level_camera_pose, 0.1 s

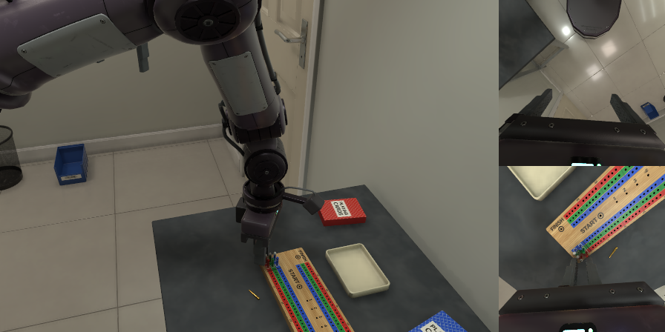R 26 570 564, 0 100 0, -28 0 -96, 16. L -270 315 873, 0 100 0, -90 0 44, 110. Camera 607, 0 55 83, 100 -1 0
R506643391500600500472500404016 L432579468500600500410500544110

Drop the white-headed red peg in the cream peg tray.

R506642391500600500472500404000
